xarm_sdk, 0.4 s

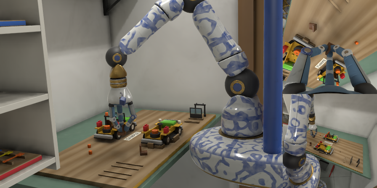R 446 161 109, -1 0 -100, 99 13 -1, 1, tips 0 -15 146, 6 2 147, -5 2 147. Base. Camera -203 1212 471, 46 -86 -20, -89 -46 -6
arm.set_servo_cartesian([446.2, 161.1, 108.7, -179.5, 0.2, 97.7])
arm.set_gripper_position(8)
arm.move_thumb(0.0, -14.5, 146.1)
arm.move_index(5.6, 2.2, 146.8)
arm.move_middle(-5.0, 2.0, 147.0)
base.move(0.0, 0.0, 0.0)

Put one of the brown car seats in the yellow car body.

arm.set_servo_cartesian([415.1, 109.6, 117.4, -179.2, 0.5, 65.1])
arm.set_gripper_position(56)
arm.move_thumb(0.0, 0.4, 138.2)
arm.move_index(-15.8, -9.1, 131.3)
arm.move_middle(16.7, -9.8, 131.2)
base.move(0.1, 0.1, 0.0)
